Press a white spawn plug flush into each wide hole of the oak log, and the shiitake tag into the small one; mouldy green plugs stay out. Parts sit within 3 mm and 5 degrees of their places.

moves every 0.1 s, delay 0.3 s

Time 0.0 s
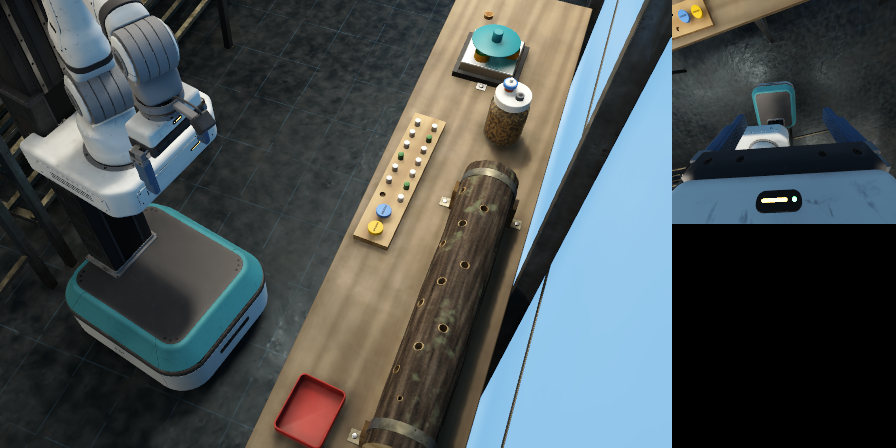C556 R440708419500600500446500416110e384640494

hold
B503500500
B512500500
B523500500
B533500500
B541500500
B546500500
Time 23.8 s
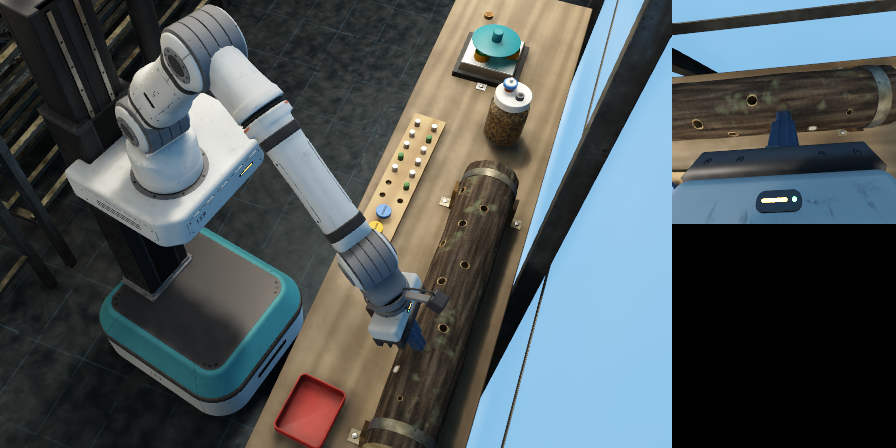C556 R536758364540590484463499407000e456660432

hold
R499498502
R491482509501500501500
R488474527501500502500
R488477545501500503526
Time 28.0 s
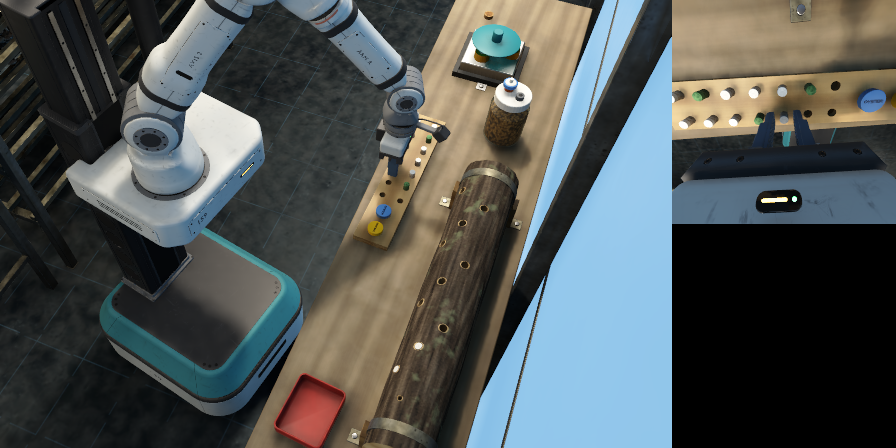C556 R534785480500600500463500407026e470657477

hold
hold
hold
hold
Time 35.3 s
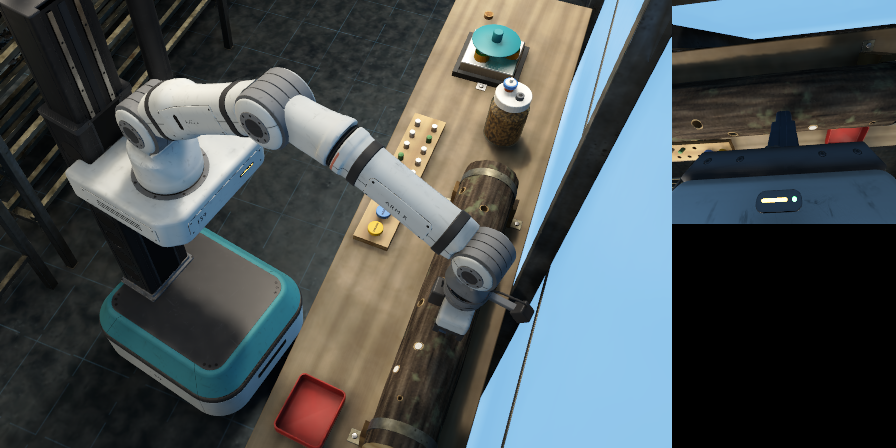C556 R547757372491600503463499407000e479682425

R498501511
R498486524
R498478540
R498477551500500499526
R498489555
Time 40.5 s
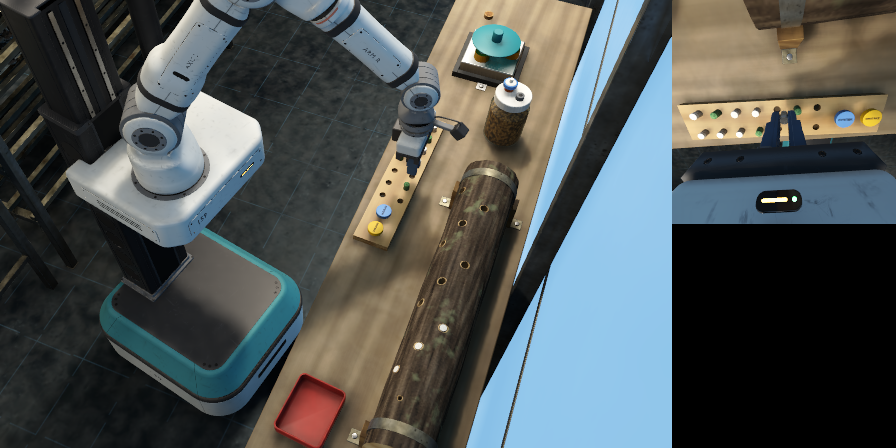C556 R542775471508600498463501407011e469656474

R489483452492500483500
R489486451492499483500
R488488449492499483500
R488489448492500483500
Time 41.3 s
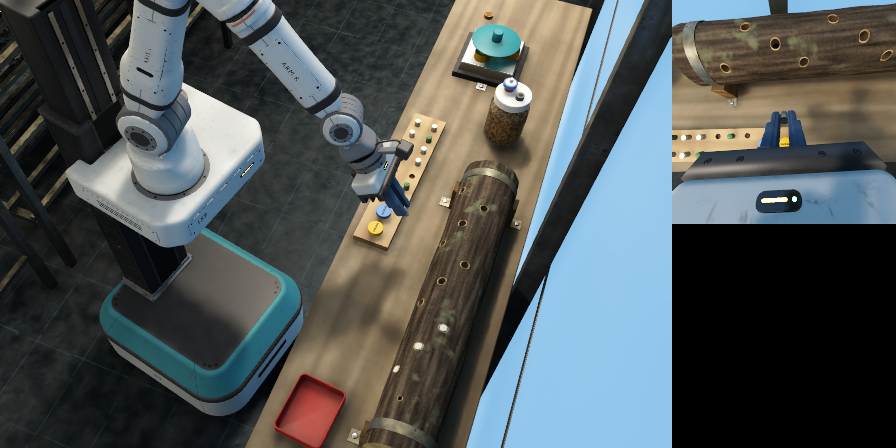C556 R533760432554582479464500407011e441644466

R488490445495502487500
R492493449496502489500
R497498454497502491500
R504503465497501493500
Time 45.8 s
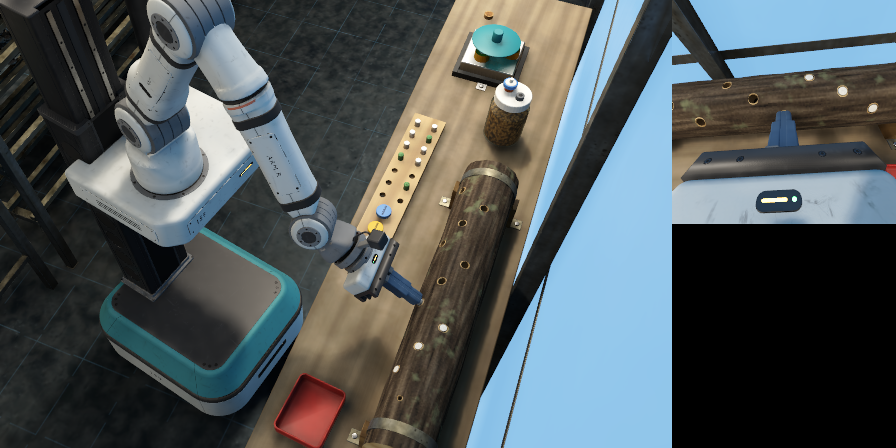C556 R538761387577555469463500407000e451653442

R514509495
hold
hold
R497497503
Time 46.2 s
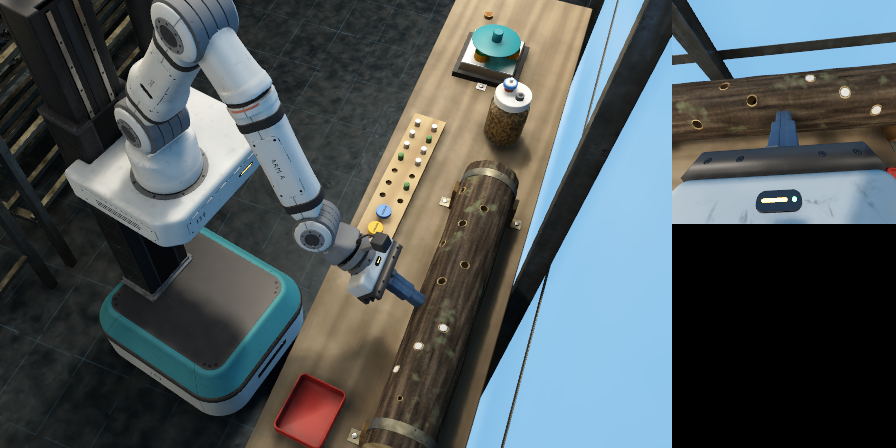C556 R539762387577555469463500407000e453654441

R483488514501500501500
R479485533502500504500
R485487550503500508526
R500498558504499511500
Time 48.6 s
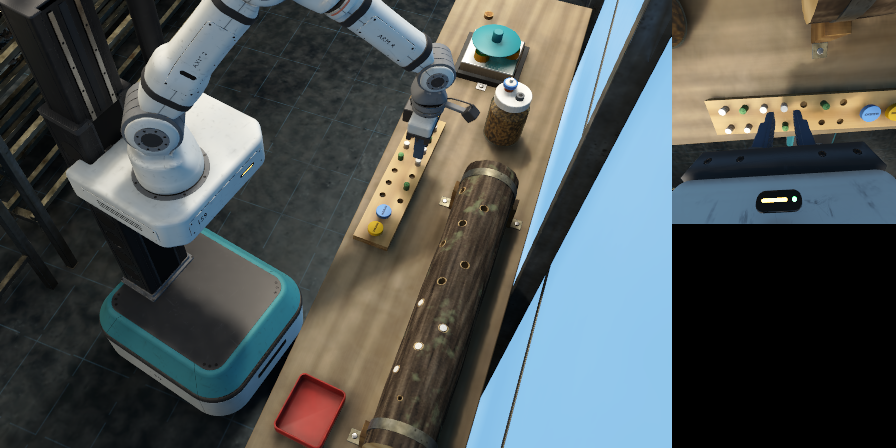C556 R547776484500600500463500407026e473659479

hold
R499508500
R499516500
R500522500
R500520500
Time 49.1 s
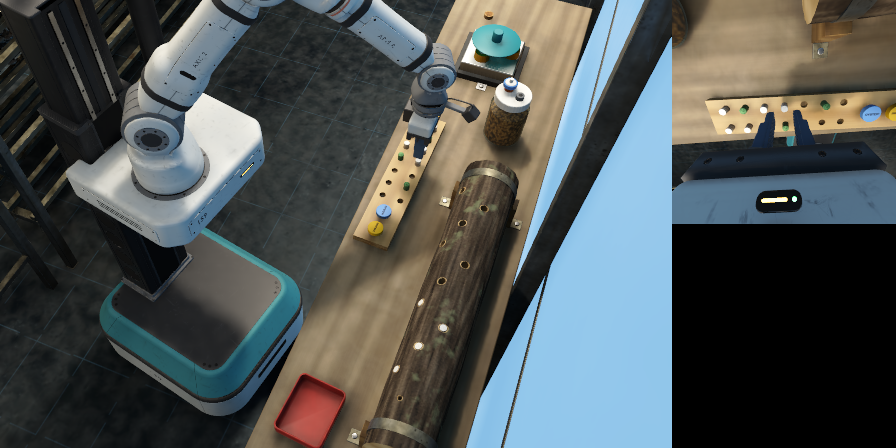C556 R547775484500600500463500407026e473659479

R500515500
R500510500
hold
hold
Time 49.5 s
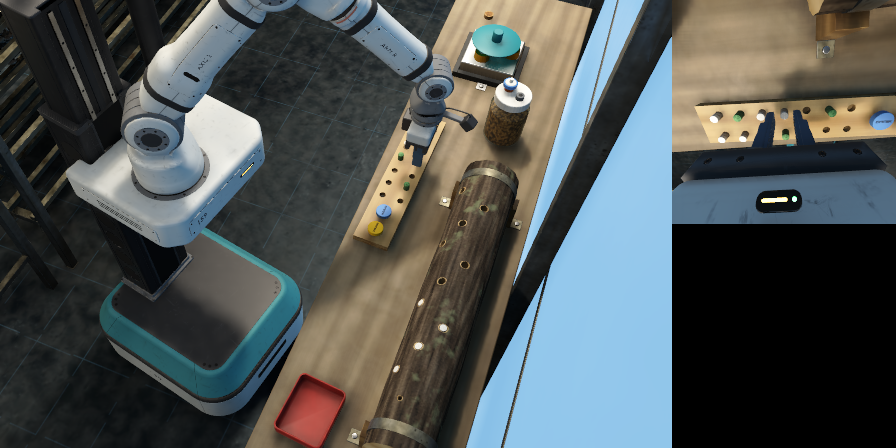C556 R547783484500600500463500407026e477662479

hold
R500500500500500500474
hold
hold
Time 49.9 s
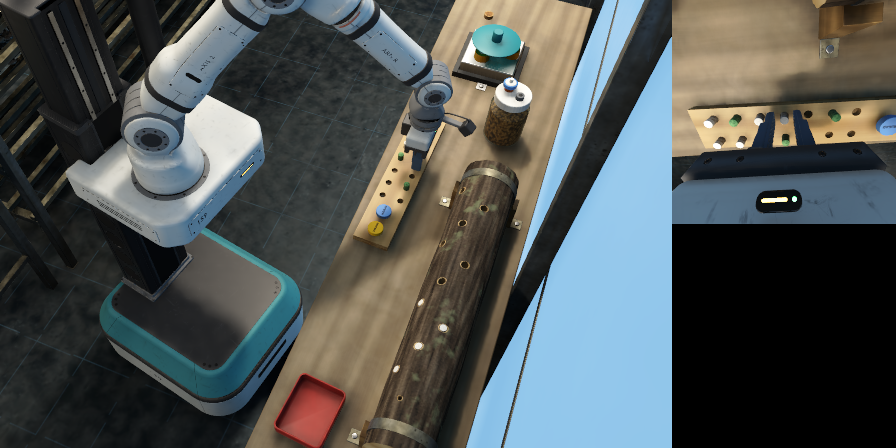C556 R547785484500600500463500407026e478663479

hold
hold
hold
hold
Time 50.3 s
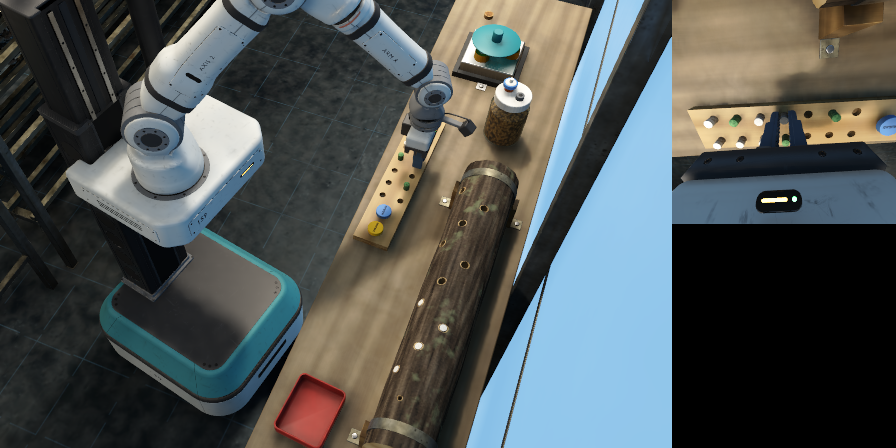C556 R547786484500600500463500407012e478663479

hold
R499487497
R499473492500500499500
R498461482499500497500
R497459472498500496500
R496462462498500495500
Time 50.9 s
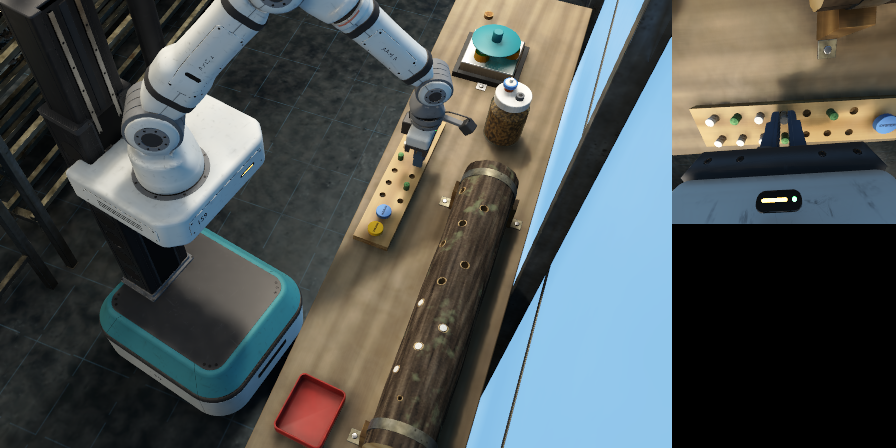C556 R547782483500600500463500407011e477663479

R496467455497500494500
R496472450497500493500
R497475448497500493500
R496478447497500492500
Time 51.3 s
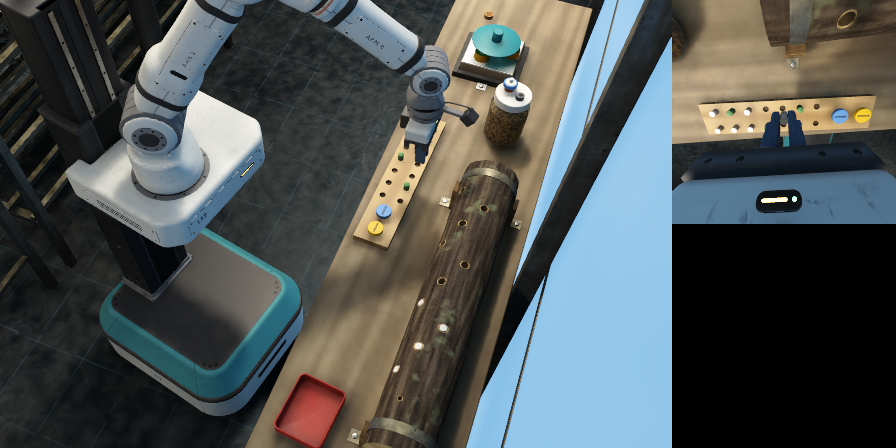C556 R546767471507600498463501407011e467655475

R496480446496500492500
R496482446496500492500
R497482445496500492500
R496483445496500492500
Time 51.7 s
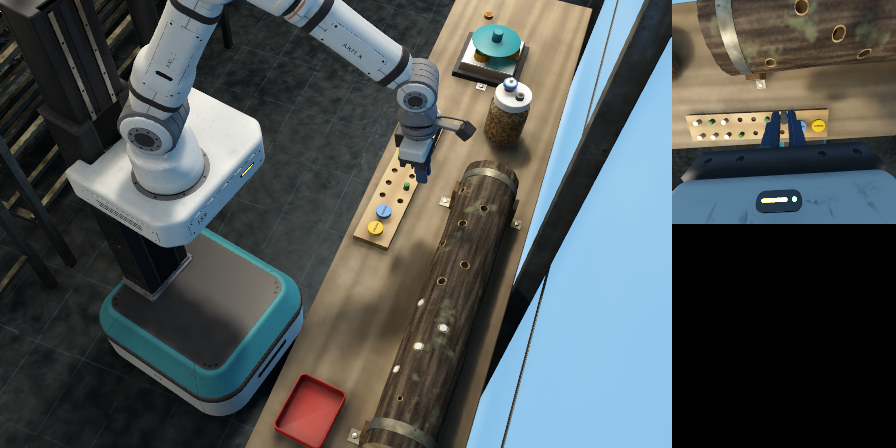C556 R544757449518598494463501407011e457650468

R496482445496500492500
R496483446497500492500
R497485446497501493500
R499489448497501494500
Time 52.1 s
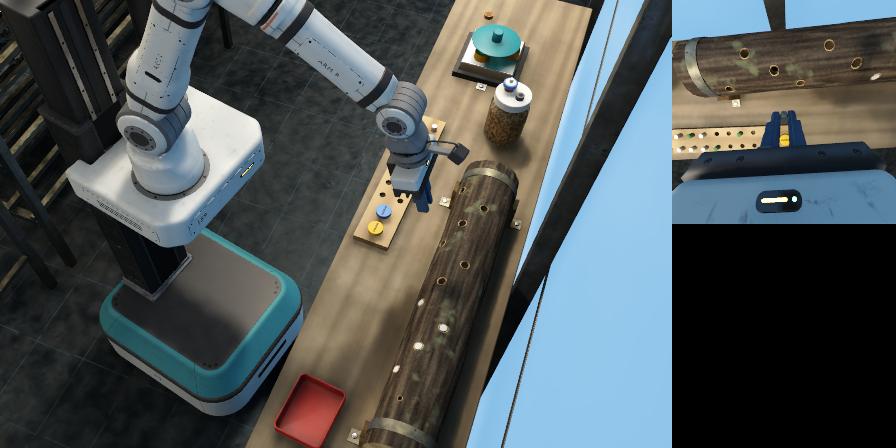C556 R542749427528595489464500407011e450648462

R501495454498500495500
R504504465498500496500
R506510476
R505509488499500499500
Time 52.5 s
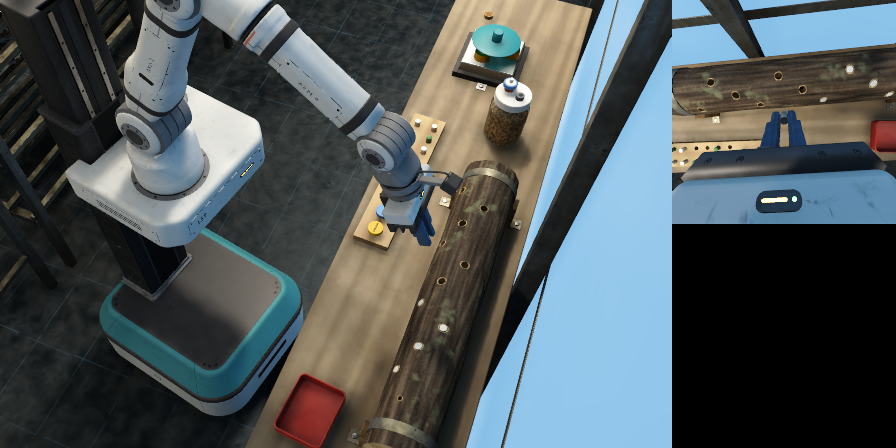C556 R541744405537592486463500407011e447647456

hold
hold
hold
hold
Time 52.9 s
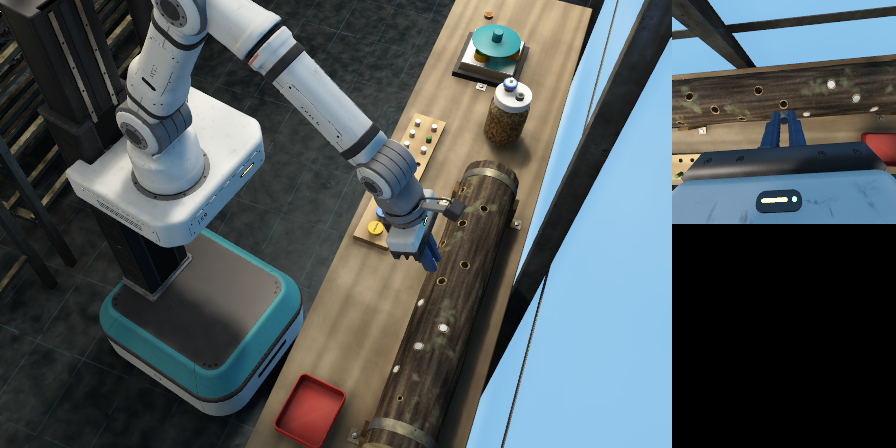C556 R543747396540590484463500407011e450650451

hold
R503506500
R506512499
R508517498
R508515497
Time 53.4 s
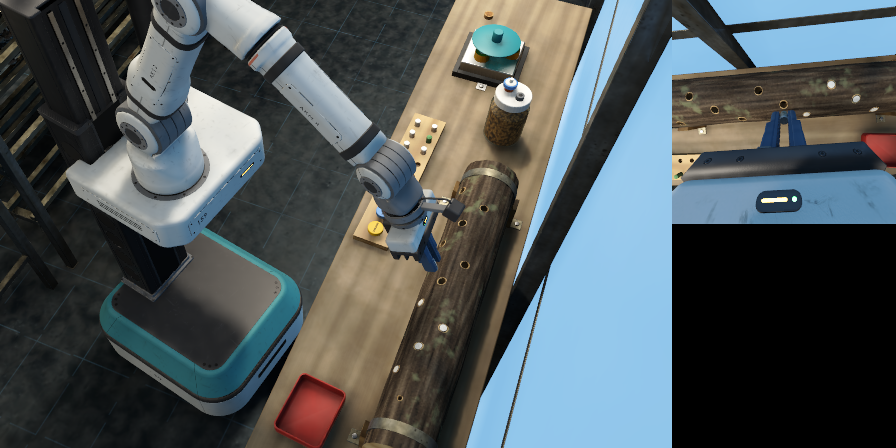C556 R543747396540590484463500407011e450650451

R506514497
R505512498
R505511498
R505509499
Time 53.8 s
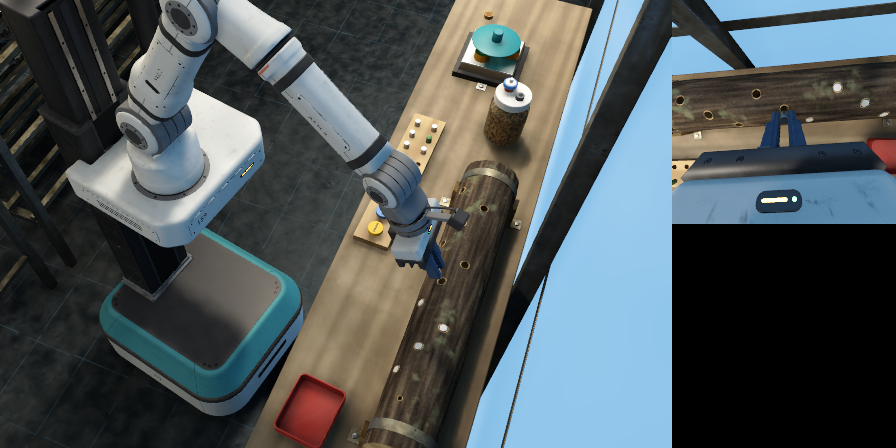C556 R546753396540590484463500407011e454652449

R504508499
R503508499
R503507499
hold
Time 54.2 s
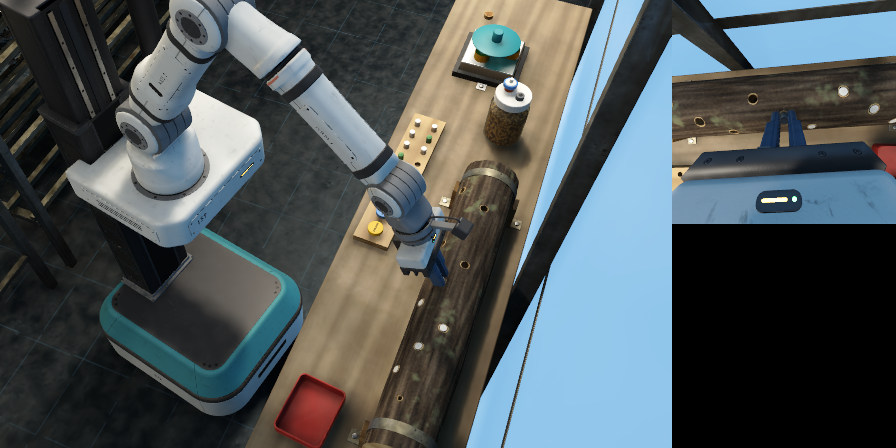C556 R548757395540590484463500407011e458654447

hold
R501503500500500500510
R500501500500500500507
R500499501
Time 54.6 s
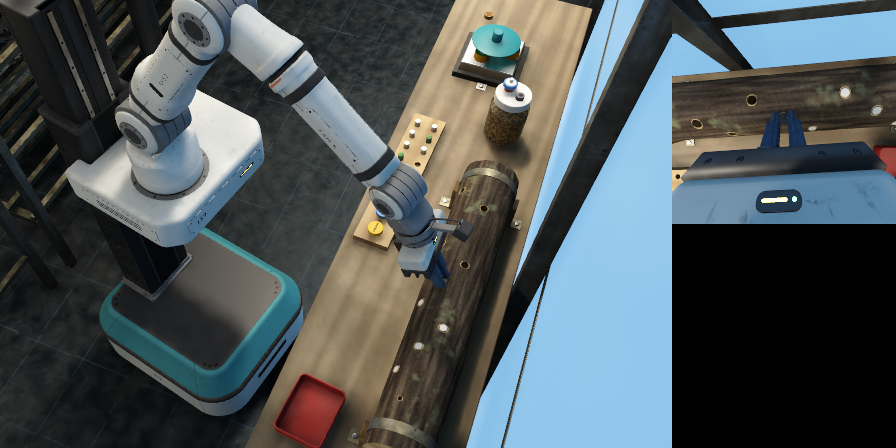C556 R548758394540590484463500407011e458655446

R498497500
R496493500
R495491502
R497493502
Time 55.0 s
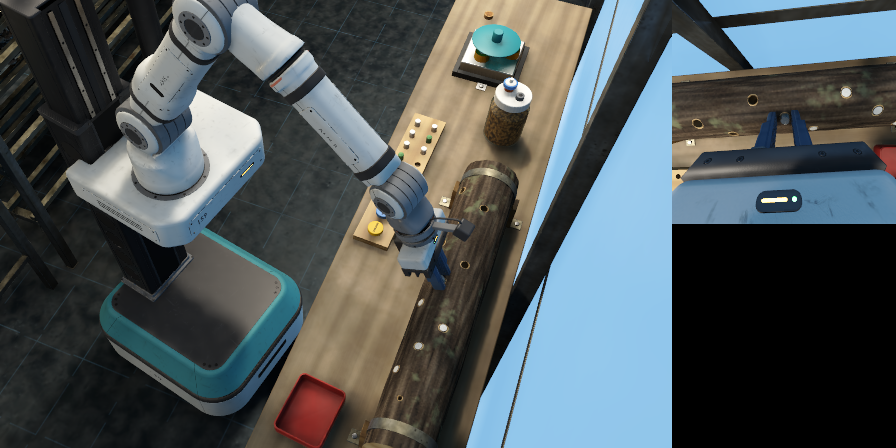C556 R548758395540590484463500407018e458655447

hold
hold
R500499500500500500482
hold
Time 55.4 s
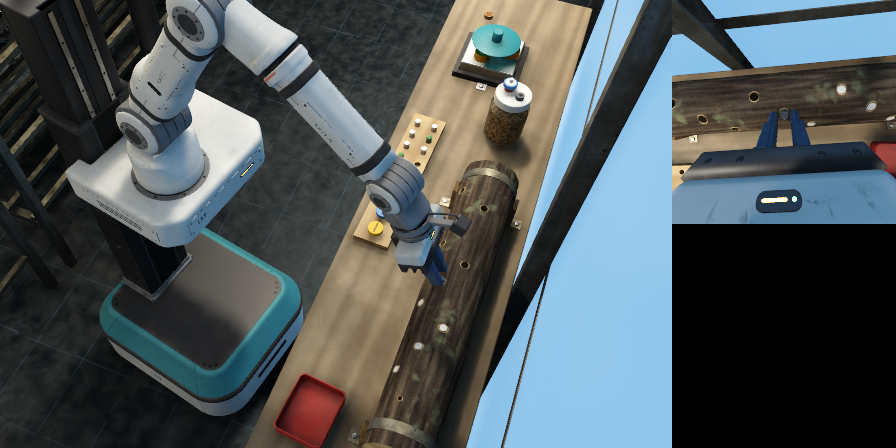C556 R547755395540590484463500407018e456654448

hold
R500500500
hold
hold
R500501500
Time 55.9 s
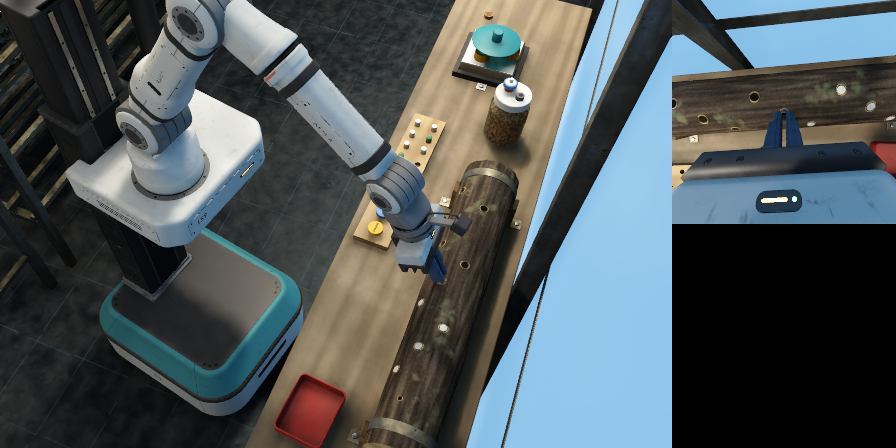C556 R547755395540590484463500407001e456653448

R502505499
R504509498
R505512498
R506514498
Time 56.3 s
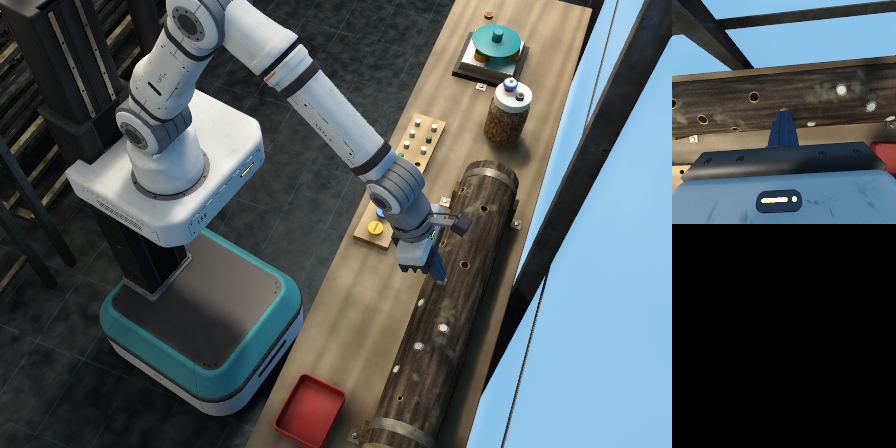C556 R547755395540590484463500407000e456654448

R507516497
R507515497
R506514498
R507515497
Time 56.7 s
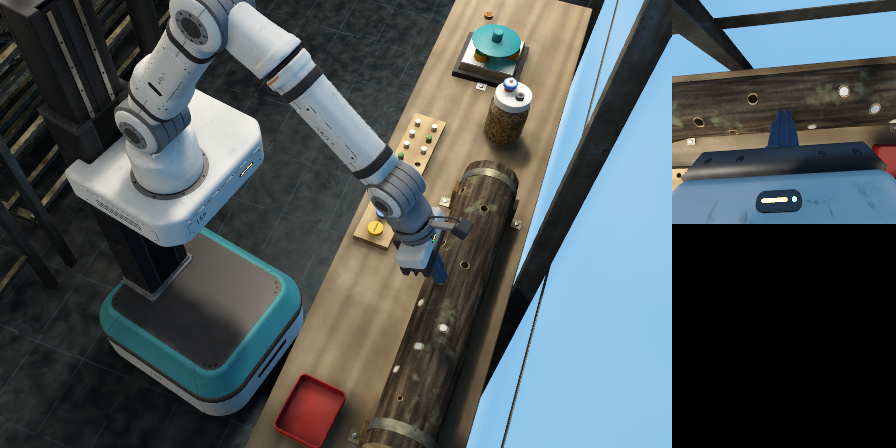C556 R548758395540590484463500407000e458655447

R507516497
hold
hold
R499498501
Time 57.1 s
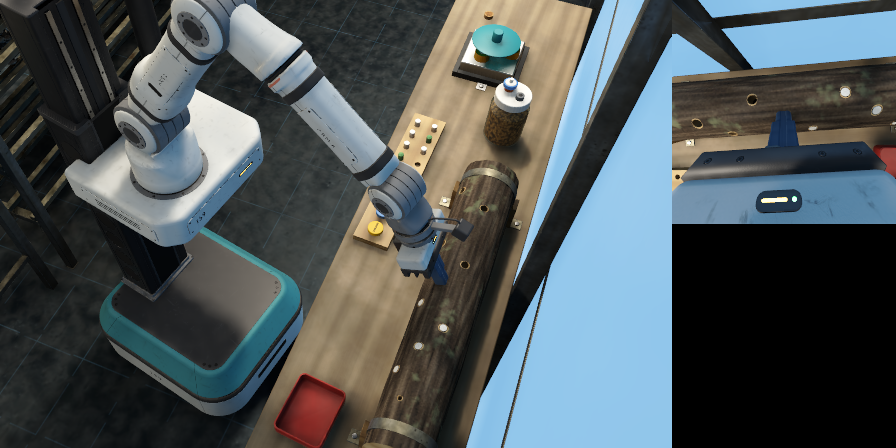C556 R548758395540590484463500407000e459655446

R492482508501500501500
R487475526501500502500
R485478544501500503526
R492494553502500505500
R497505554502500505500
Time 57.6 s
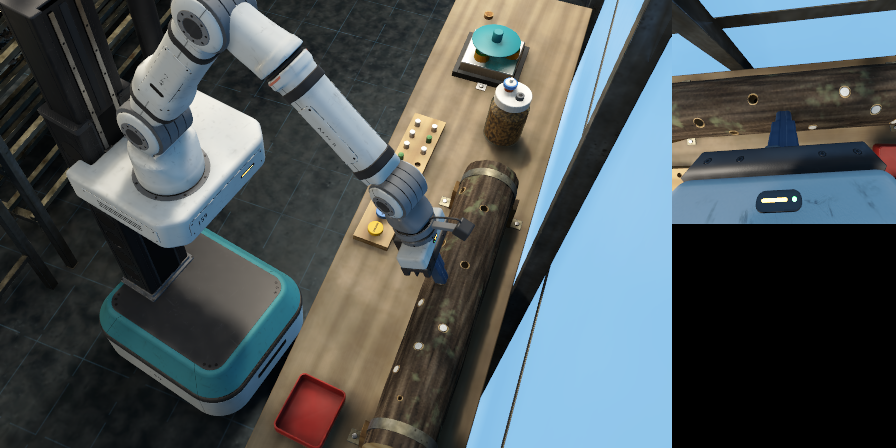C556 R548756395539591484463500407000e456654448

R497509555502500506500
R497509556503500507500
R498511555503500507500
R499511554503500507500
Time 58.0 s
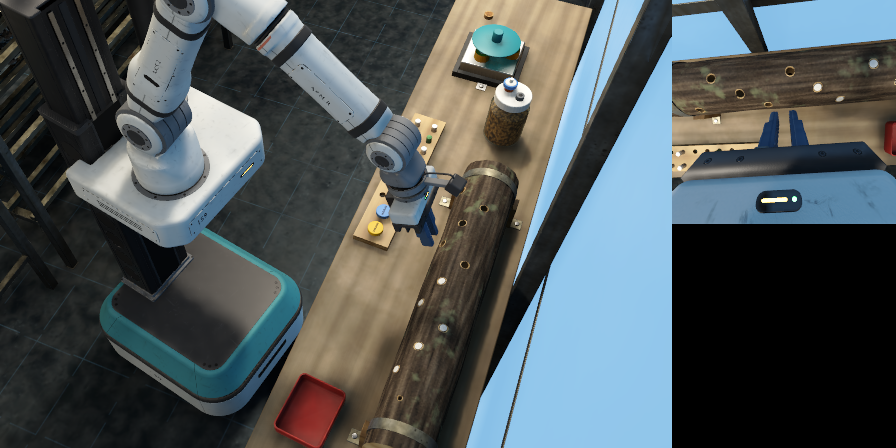C556 R544752415534593486463500407019e451649458

R498511555504500507500
R498510555504500508500
R498511555504500508500
R498511555503500508500
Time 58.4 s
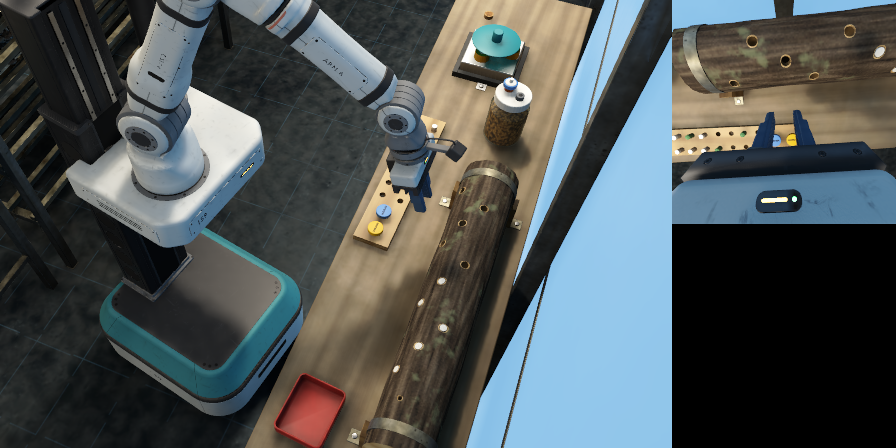C556 R543756438525596489463500407026e452648465

R498512555503500507500
R499512555503500507500
R499514554504500506500
R499516553503500506500
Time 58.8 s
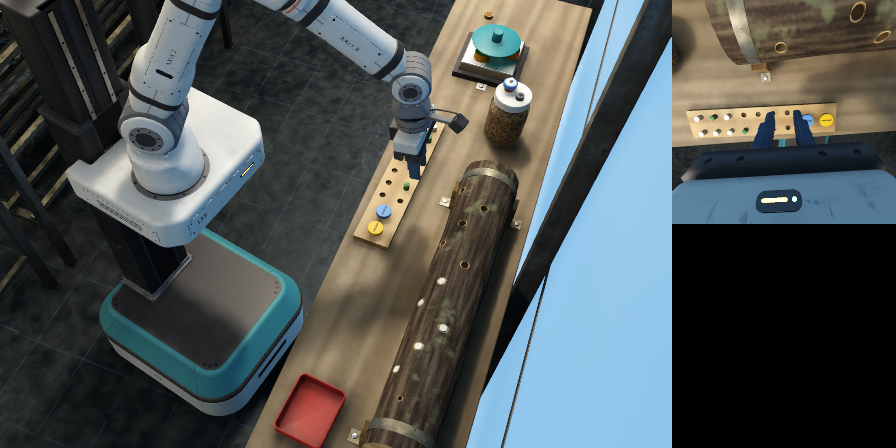C556 R542760460514599494463500407026e457650471

R498519547503499505500
R499520541502499504500
R499521529502500503500
R499520518
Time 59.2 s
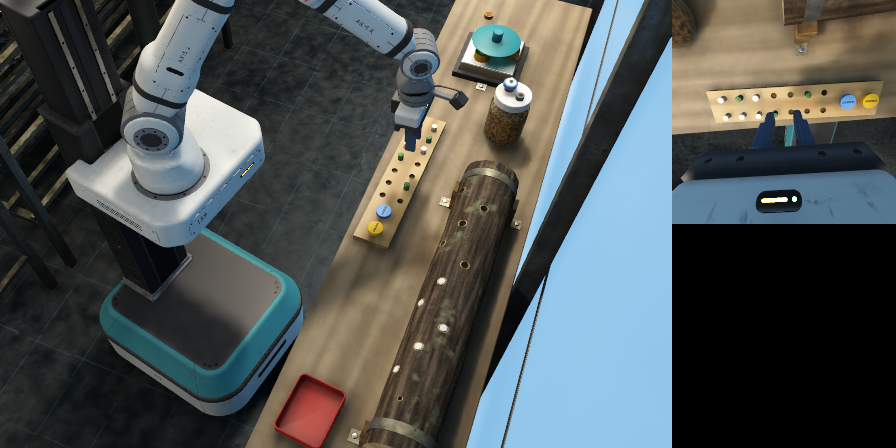C556 R542766483505600498463500407026e463653479

R500512508501500501500
hold
R500500500
hold
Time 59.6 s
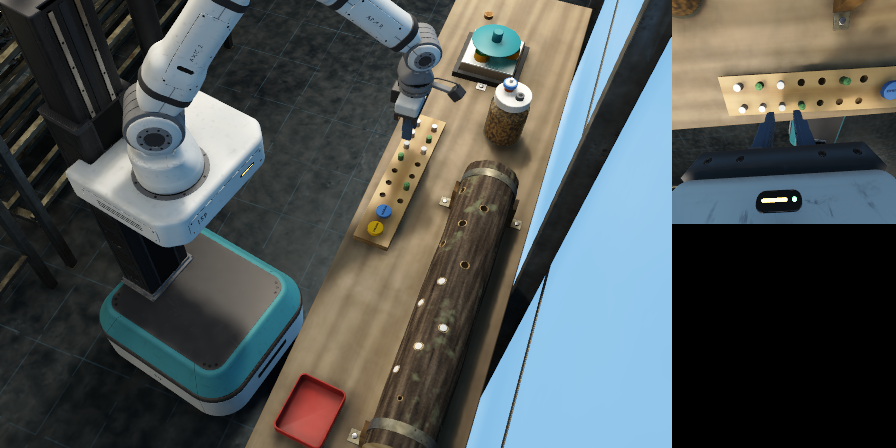C556 R541774496501600500463500407026e469657484

R500501500
R500507499
R500515499
R500520499
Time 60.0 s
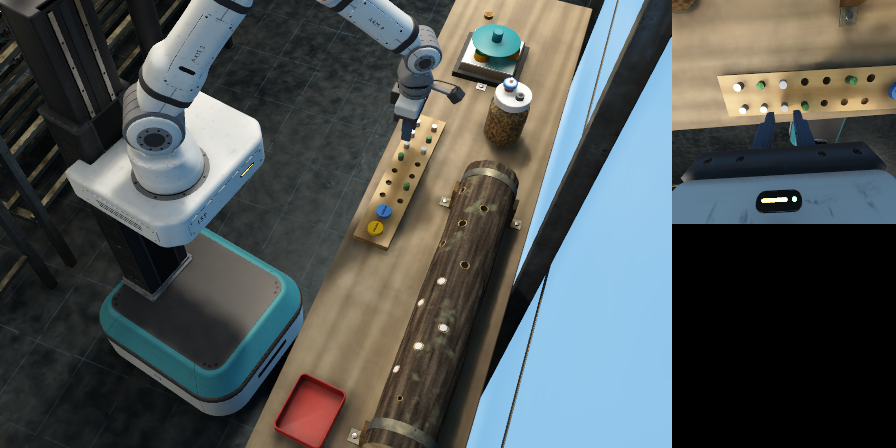C556 R541776496500600500463500407026e470657484

R500520500
R500515500
R500510500
R500504500
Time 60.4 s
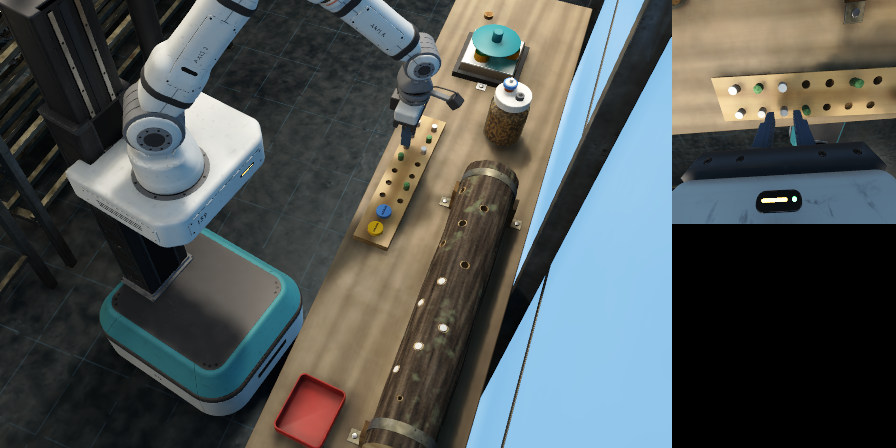C556 R541781496500600500463500407026e472659485

hold
hold
R500500500500500500474
hold
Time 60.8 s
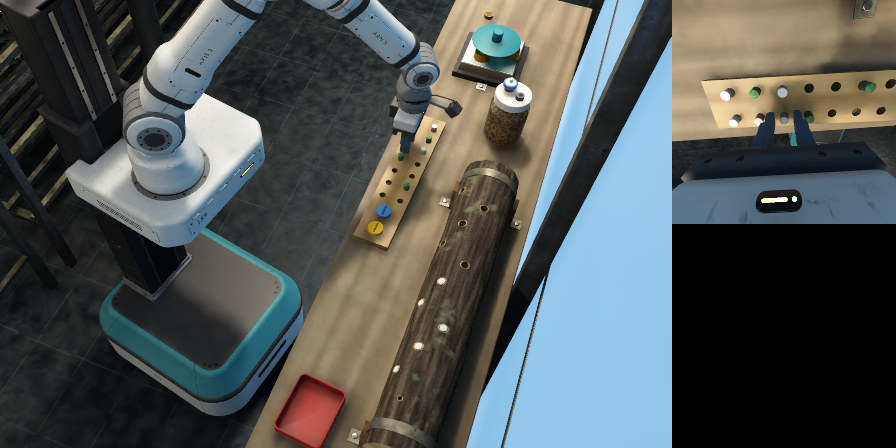C556 R541785496500600500463500407026e475661485

hold
hold
hold
hold
hold
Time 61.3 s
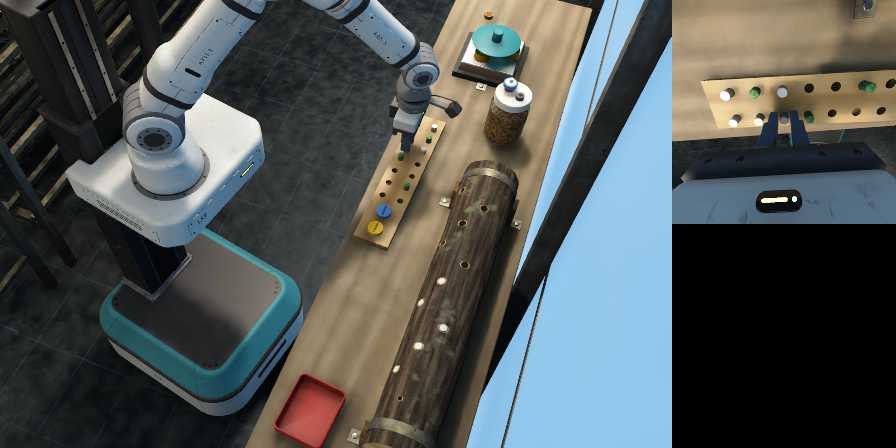C556 R541785496500600500463500407013e475661485

hold
R500487497
R501473493
R503461483
R505460473
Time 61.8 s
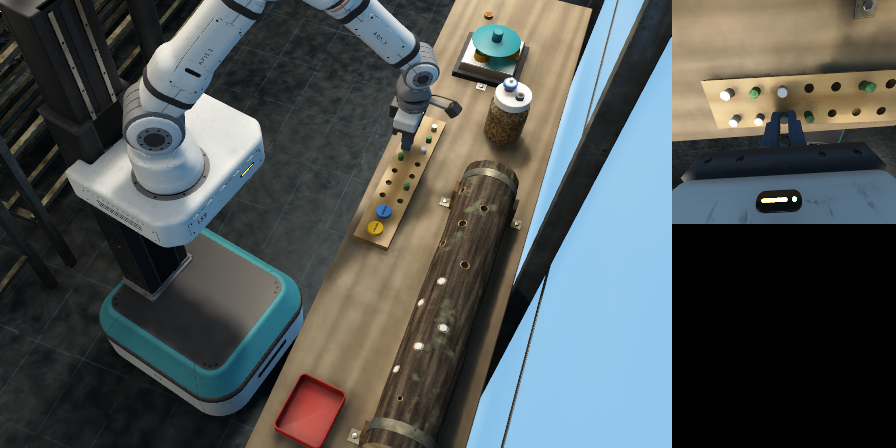C556 R541785496500600500463500407011e475661485

R508462463501500501500
R509467456501500502500
R510472452500500502500
R510476450500500502500
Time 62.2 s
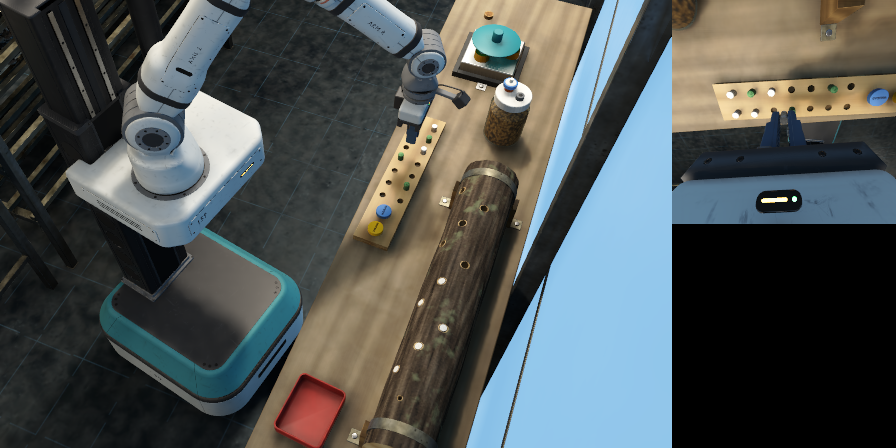C556 R543770488500600501463501407011e468656481

R510479449500500502500
R511481448500500502500
R512482448500500502500
R511483448
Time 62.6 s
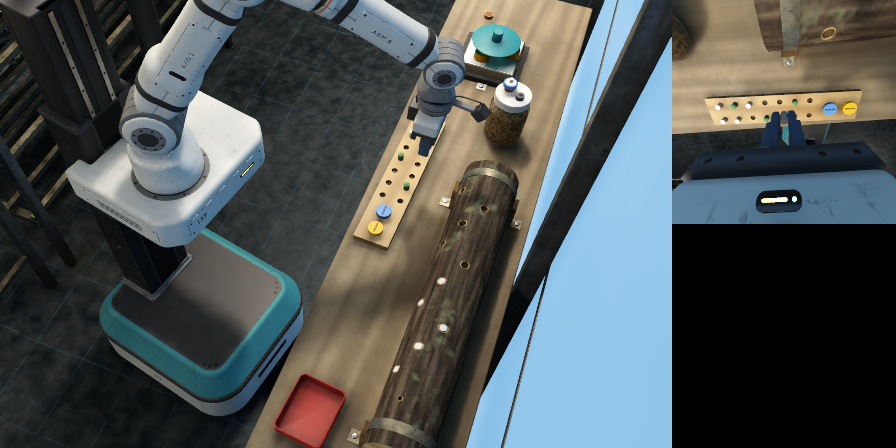C556 R547759468498600502463501407011e466655473

R511484447500500502500
R511484447500500502500
R511484447501500502500
R511483447
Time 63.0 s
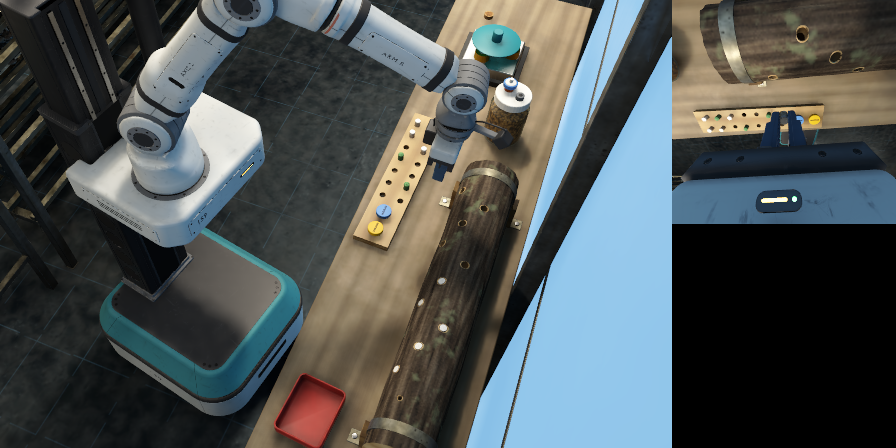C556 R551752447495600503463501407011e469657464

R511483447500500501500
R511486448500500501500
R510491451500500501500
R509496455500500501500
